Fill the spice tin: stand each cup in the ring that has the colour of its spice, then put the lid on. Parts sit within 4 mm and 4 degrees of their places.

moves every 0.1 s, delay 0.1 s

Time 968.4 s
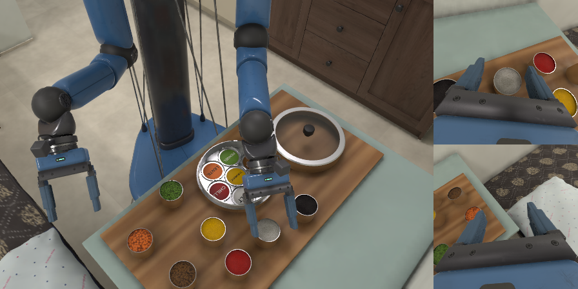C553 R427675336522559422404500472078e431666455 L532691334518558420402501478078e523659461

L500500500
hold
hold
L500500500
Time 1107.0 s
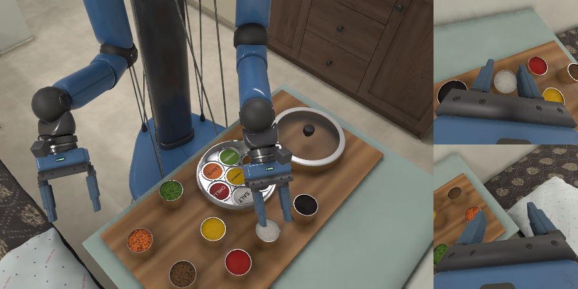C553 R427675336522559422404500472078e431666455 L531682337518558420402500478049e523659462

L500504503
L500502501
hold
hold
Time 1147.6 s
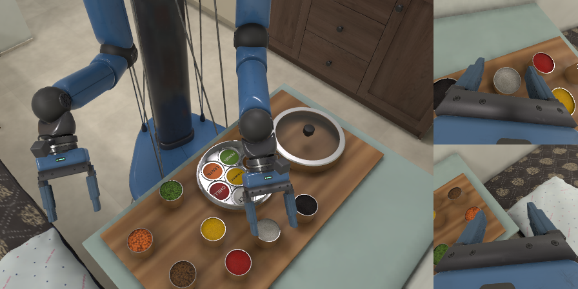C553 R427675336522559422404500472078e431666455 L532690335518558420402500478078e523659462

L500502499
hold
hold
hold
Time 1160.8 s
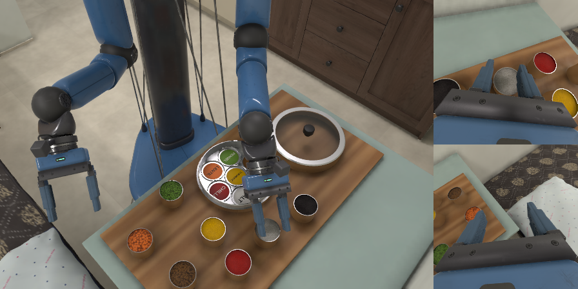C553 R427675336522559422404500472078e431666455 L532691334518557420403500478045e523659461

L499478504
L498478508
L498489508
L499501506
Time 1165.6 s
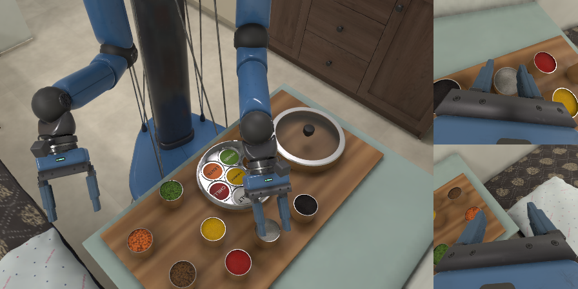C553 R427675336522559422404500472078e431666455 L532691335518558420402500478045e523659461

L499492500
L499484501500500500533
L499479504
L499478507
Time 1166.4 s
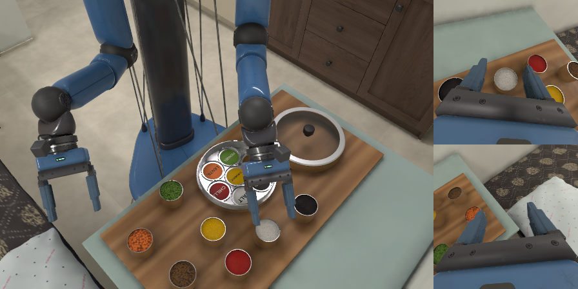C553 R427675336522559422404500472078e431666455 L531683338518558420402500478076e523660464

hold
hold
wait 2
L501506497
L502512495
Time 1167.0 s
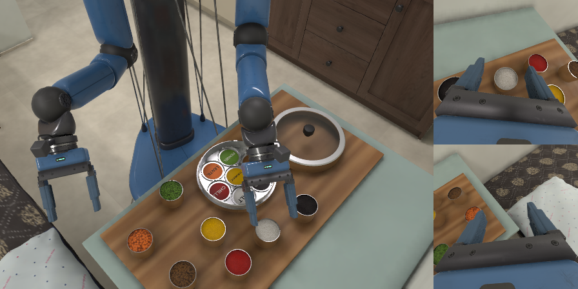C553 R427675336522559422404500472078e431666455 L531684338518558420402500478078e523660464

L502514494
L501512494
L501509496
L500506497500500500467
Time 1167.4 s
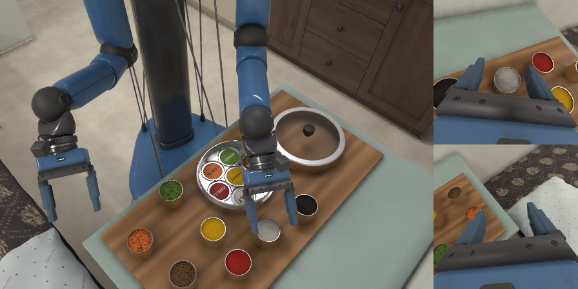C553 R427675336522559422404500472078e431666455 L532689335518558420402500478078e523659462

L500503499
L500501499
hold
L500500500
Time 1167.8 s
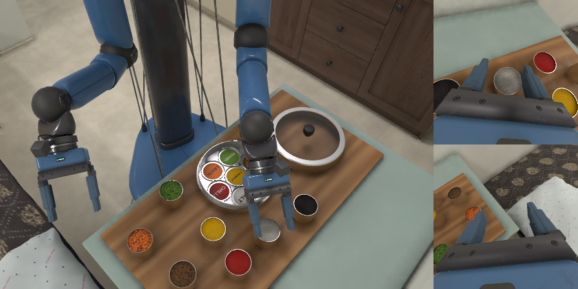C553 R427675336522559422404500472078e431666455 L532691335518558420402501478057e523659461

hold
hold
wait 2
L500492500
L500484501500500500533
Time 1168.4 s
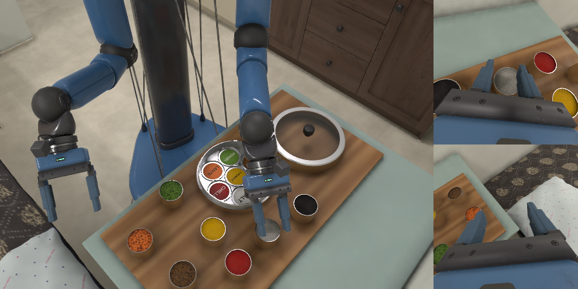C553 R427675336522559422404500472078e431666455 L532691334518558420402500478045e523659461

L499478504
L498478508
L498489508
L499501506
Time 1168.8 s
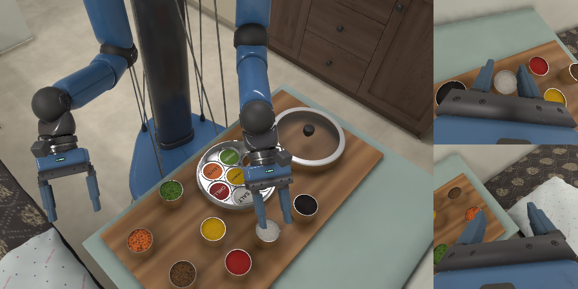C553 R427675336522559422404500472078e431666455 L532684336518558420402500478045e523659462

L499504503
L500502501
hold
hold
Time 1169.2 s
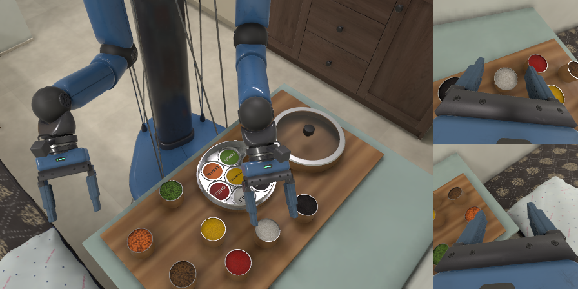C553 R427675336522559422404500472078e431666455 L531683338518558420402500478078e523660464

hold
hold
L500506497
L501513494
L501514494
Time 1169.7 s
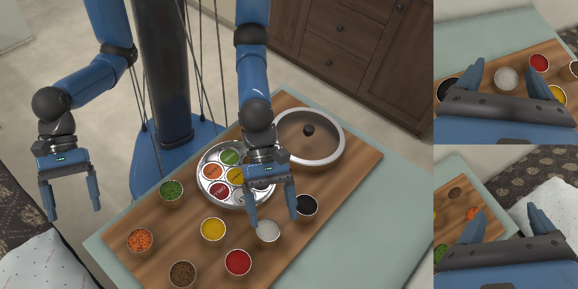C553 R427675336522559422404500472078e431666455 L531686337518558420402500478078e523660464

L501512495
L501508496
L501505497500500501467
L500504499
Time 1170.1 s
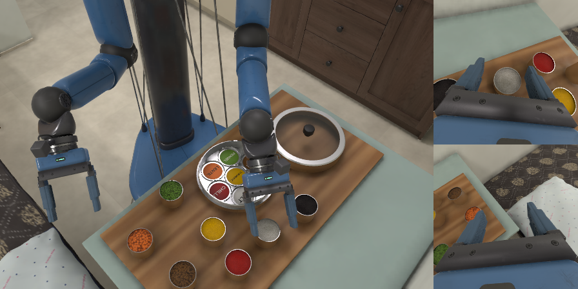C553 R427675336522559422404500472078e431666455 L532690335518558420402500478078e523659462

hold
L500501500
hold
hold
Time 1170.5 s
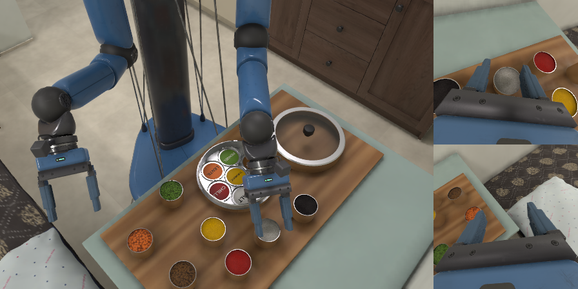C553 R427675336522559422404500472078e431666455 L532691335517558420402500478050e523659461

L500499500
hold
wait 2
L500492500
L500484501500500499533
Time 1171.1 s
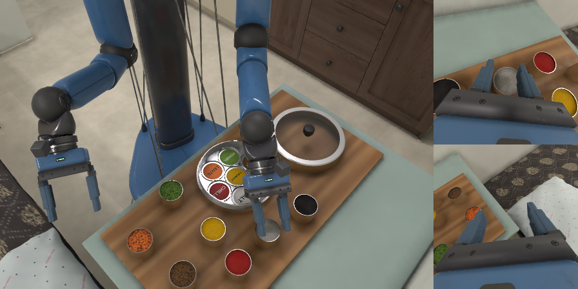C553 R427675336522559422404500472078e431666455 L532691335517558420402500478045e523659461

L499479504
L498478508500500500500
L498489508
L499501506
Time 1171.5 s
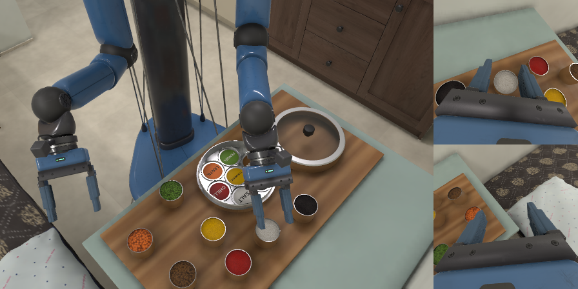C553 R427675336522559422404500472078e431666455 L531683336518558420402500478059e523659462

L500504503
L500502501
hold
hold
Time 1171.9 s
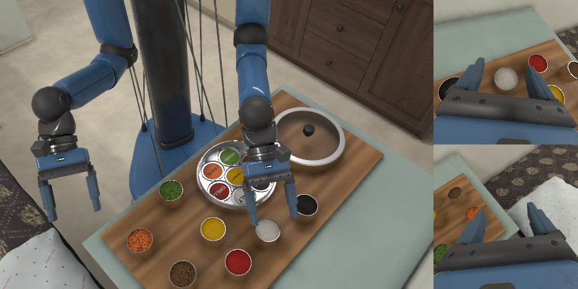C553 R427675336522559422404500472078e431666455 L531683338518558420402500478078e523660464

L500506498
L501512495
L502514493
L502512494
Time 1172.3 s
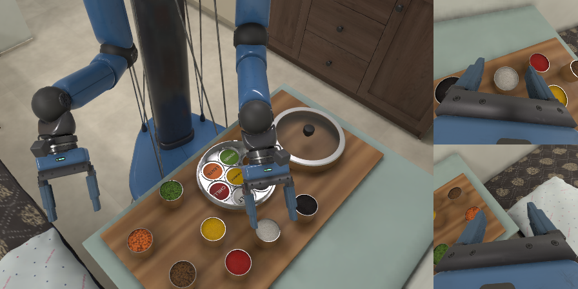C553 R427675336522559422404500472078e431666455 L531686337518558420402500478078e523659463

L501509496
L500506498500500500467
L500503499
L500502499
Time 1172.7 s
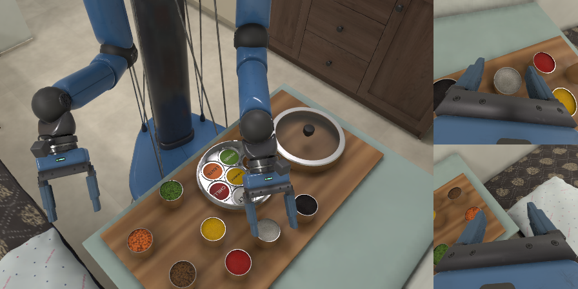C553 R427675336522559422404500472078e431666455 L532691335518558420402500478078e523659461

hold
hold
hold
hold
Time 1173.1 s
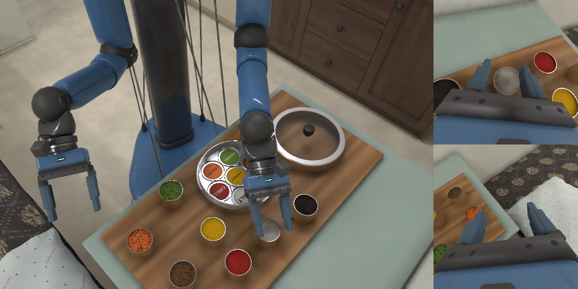C553 R427675336522559422404500472078e431666455 L532691334518558421402500478048e523659461

hold
hold
L500492500
L500484501500500500533
L499478505
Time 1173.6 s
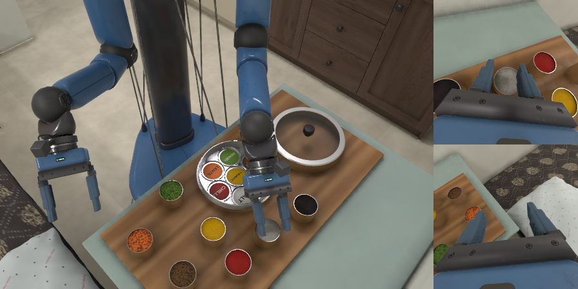C553 R427675336522559422404500472078e431666455 L532690335518558420402500478045e523659461

L498478508
L498489508
L499501506
L500504503
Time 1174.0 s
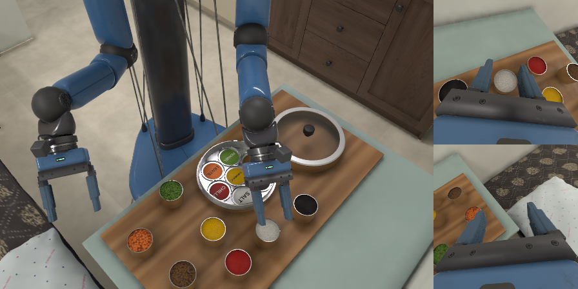C553 R427675336522559422404500472078e431666455 L531682337518558420402500478056e523659463

L500502501
hold
hold
hold
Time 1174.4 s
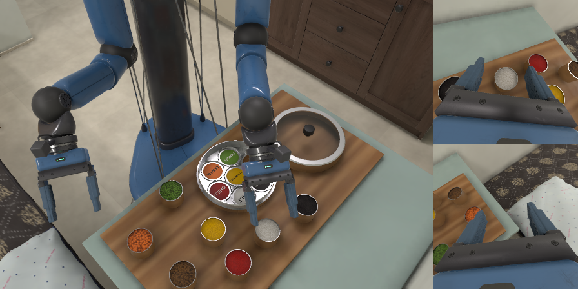C553 R427675336522559422404500472078e431666455 L531684338518558420402500478078e523660464

hold
L501506497
L501512494
L501514493
L501513494
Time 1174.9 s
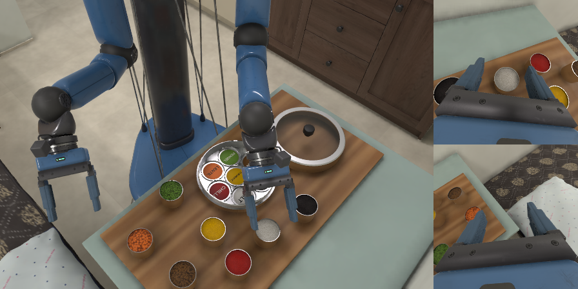C553 R427675336522559422404500472078e431666455 L531687336518558421402500478078e523659463

L501509496
L501505498499500500467
L500503499
L500502499
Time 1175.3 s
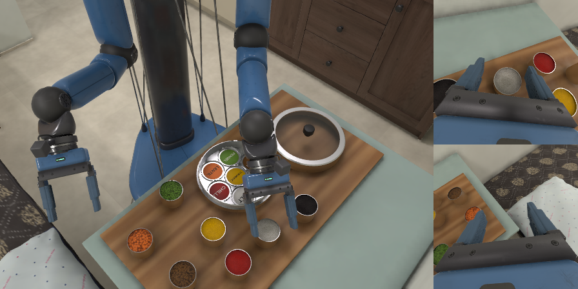C553 R427675336522559422404500472078e431666455 L532691335518557420402500478077e523659462

hold
L500500500
hold
hold
hold
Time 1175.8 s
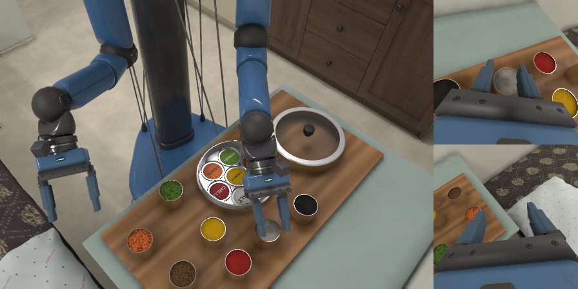C553 R427675336522559422404500472078e431666455 L532691334518557420402500478045e523659461

hold
L500492500
L500484501500500500533
L499478504
L498478508
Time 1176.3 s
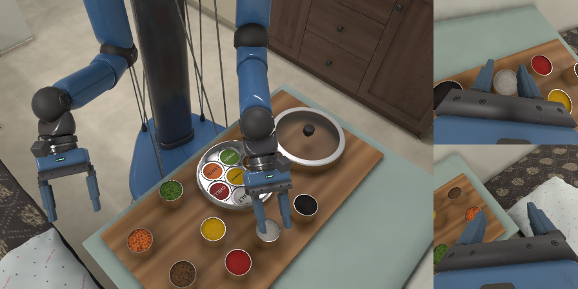C553 R427675336522559422404500472078e431666455 L532687335518557420402500478045e523659461

L498489508
L499501506
L500504504
L500502501
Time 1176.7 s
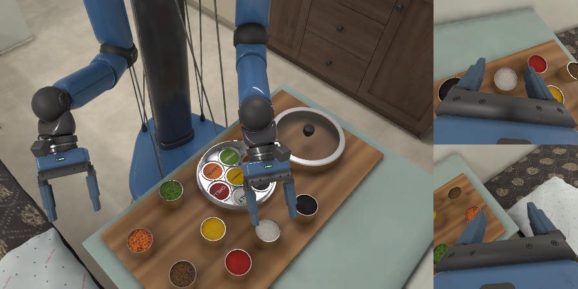C553 R427675336522559422404500472078e431666455 L531683338518557420402500478078e523660464

hold
L500500500
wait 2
L501506497
L501512495
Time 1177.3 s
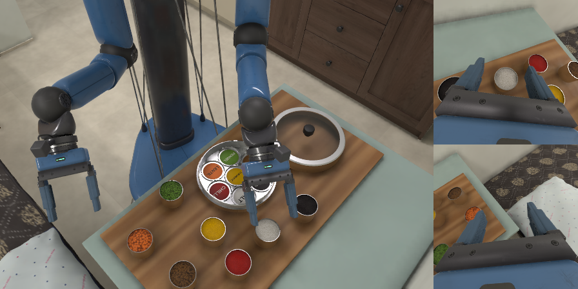C553 R427675336522559422404500472078e431666455 L531684338518557420402500478078e523660464

L501514494
L501512494
L501509496
L501506497500500500467
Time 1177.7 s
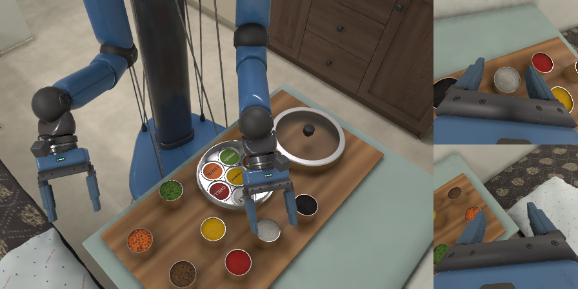C553 R427675336522559422404500472078e431666455 L532689335518557420402500478078e523659462

hold
L500502499
hold
hold
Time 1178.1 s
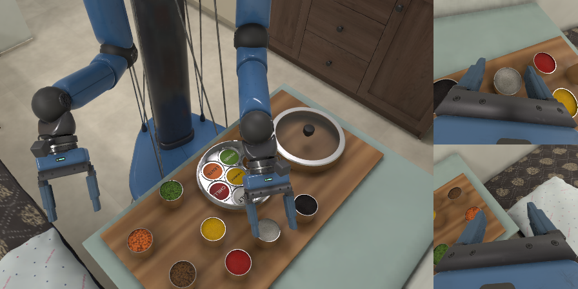C553 R427675336522559422404500472078e431666455 L532691334518557420402500478067e523659461

hold
hold
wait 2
L500492501
L500484501500500500533
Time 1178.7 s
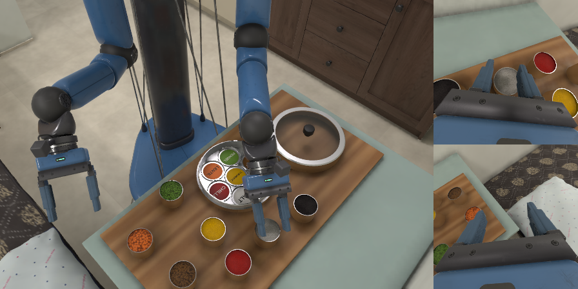C553 R427675336522559422404500472078e431666455 L532691334518557420402500478045e523659461

L499478504
L498478507
L498489508
L499501506
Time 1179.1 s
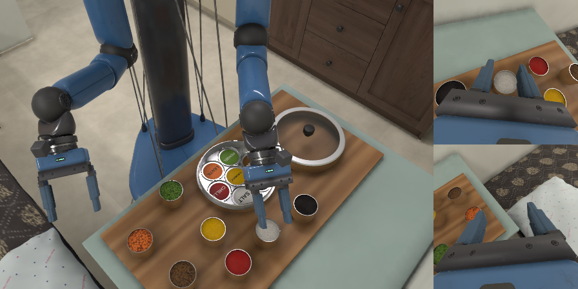C553 R427675336522559422404500472078e431666455 L532684336518557420402500478045e523659462

L500504504
hold
L500500500
hold
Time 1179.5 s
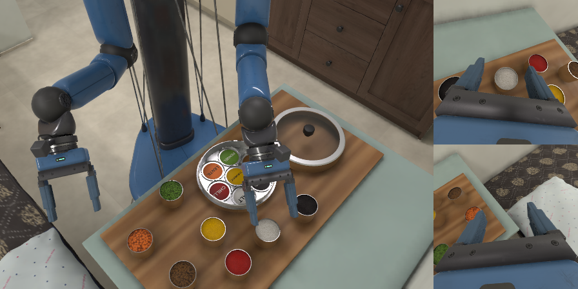C553 R427675336522559422404500472078e431666455 L531684338518557420402500478078e523660464

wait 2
L500506497
L501512494
L502514494
L501513495
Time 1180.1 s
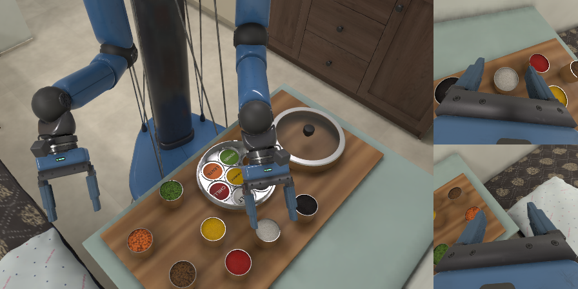C553 R427675336522559422404500472078e431666455 L531686337518558420402500478078e523660463

L501509496
L500505497500500500467
L500503498
L500502499
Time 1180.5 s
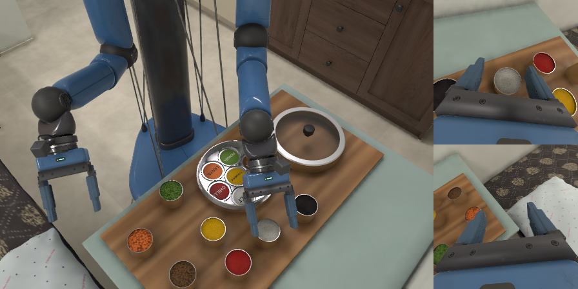C553 R427675336522559422404500472078e431666455 L532691335518557420402500478078e523659462

hold
hold
hold
hold
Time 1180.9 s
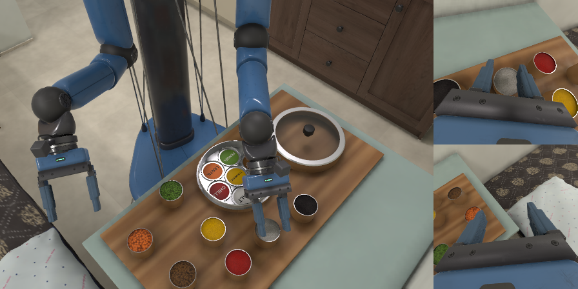C553 R427675336522559422404500472078e431666455 L532691334518557420402500478045e523659461

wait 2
L500493500
L500484501500500500533
L499478504
L498478508
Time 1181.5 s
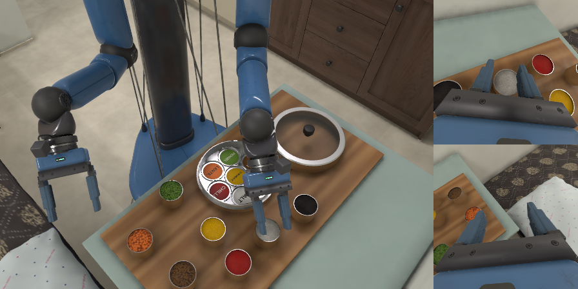C553 R427675336522559422404500472078e431666455 L532688335518557420402500478045e523659461

L498489508
L499501506
L500504504
hold
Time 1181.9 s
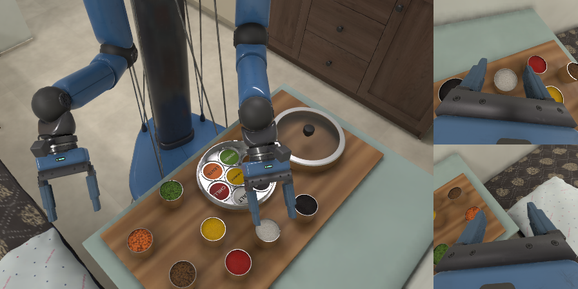C553 R427675336522559422404500472078e431666455 L531683338518558420402500478076e523660464

hold
L500500500
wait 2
L500506497
L501513494
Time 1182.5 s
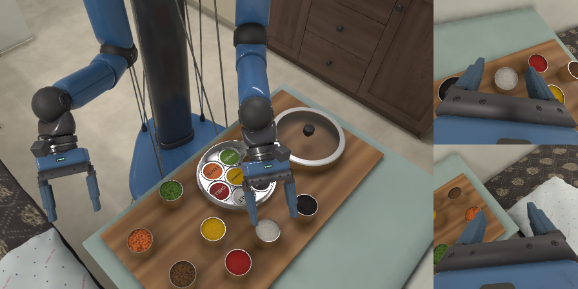C553 R427675336522559422404500472078e431666455 L531683338518558420402500478078e523660464

L501514493
L501512494
L501509496
L501506498500500500467
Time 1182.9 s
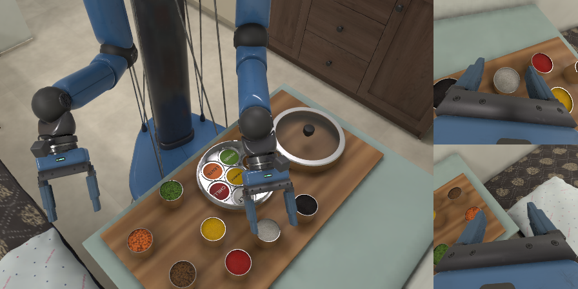C553 R427675336522559422404500472078e431666455 L532689335518558420402500478078e523659462

L500503499
L500502499
hold
hold
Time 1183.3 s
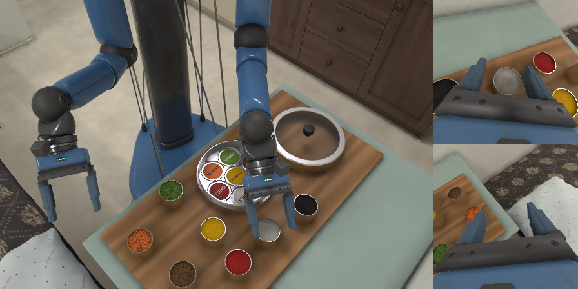C553 R427675336522559422404500472078e431666455 L532691334518558420402500478066e523659461

hold
hold
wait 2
L500492501
L500484501500500500533
